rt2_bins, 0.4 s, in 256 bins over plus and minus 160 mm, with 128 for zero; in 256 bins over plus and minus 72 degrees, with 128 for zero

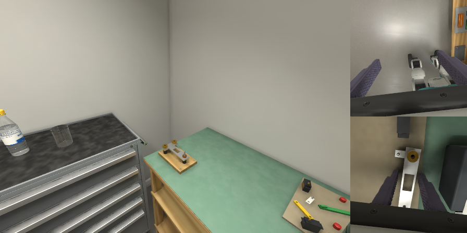R -300 -682 24, 0 0 -100, -99 12 0, 45. L 409 163 319, 0 0 -100, 0 -100 0, 128. Base. Head -40 25. Camera 141 -59 560, 70 -58 -42, -64 -77 0

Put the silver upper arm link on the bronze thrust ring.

0 128 128 127 128 128 128 244 128 128 128 128 128 128 0 128 128 128 128 128
